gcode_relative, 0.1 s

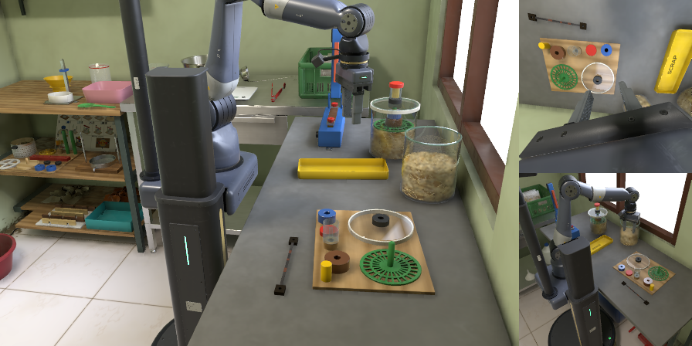R -81 -413 308, 0 1 -100, 89 46 1, 50. Base. Camera -1236 -492 681, 88 24 -41, 25 -97 -5

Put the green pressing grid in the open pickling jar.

G91 G1 X-3.1 Y-2.0 Z-3.1 A0.0 B0.0 C-3.5 S49.8
